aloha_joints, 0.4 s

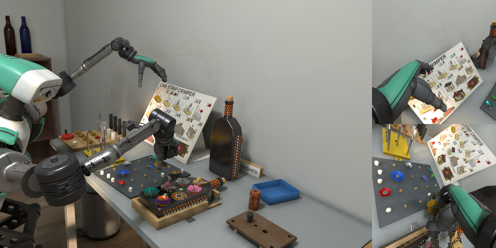R joints 126 54 -89 91 117 -69 -32, 605 -166 87, 1 0 -100, 37 93 1, 21, tips 17 21 106, 17 71 108, 7 44 71, -10 40 62, -21 39 56. L joints 141 55 -81 80 92 -75 35, 666 265 297, 20 -31 -93, -98 -4 -20, 96, tips 15 12 123, 21 -106 124, 4 -106 125, -13 -107 122, -28 -104 102. Torso joints 76. Base. Camera 354 -1146 555, 31 90 -30, 95 -31 4
[2.464, 0.964, -1.413, 1.400, 1.599, -1.302, 0.619, 1.00, 0.015, 0.012, 0.123, 0.021, -0.106, 0.124, 0.004, -0.106, 0.125, -0.013, -0.107, 0.122, -0.028, -0.104, 0.102, 2.194, 0.947, -1.556, 1.584, 2.048, -1.212, -0.567, 0.22, 0.017, 0.021, 0.106, 0.017, 0.071, 0.108, 0.007, 0.044, 0.071, -0.010, 0.040, 0.062, -0.021, 0.039, 0.056, 0.076, 0.000, 0.000, 0.000]

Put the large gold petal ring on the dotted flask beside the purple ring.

[2.459, 0.966, -1.415, 1.403, 1.598, -1.299, 0.620, 1.00, 0.015, 0.012, 0.123, 0.021, -0.106, 0.124, 0.004, -0.106, 0.125, -0.013, -0.107, 0.122, -0.028, -0.104, 0.102, 2.141, 0.995, -1.505, 1.347, 2.134, -1.412, -0.914, 0.20, 0.016, 0.022, 0.106, 0.017, 0.068, 0.107, 0.007, 0.044, 0.071, -0.010, 0.040, 0.063, -0.021, 0.039, 0.056, 0.077, 0.000, 0.000, 0.000]
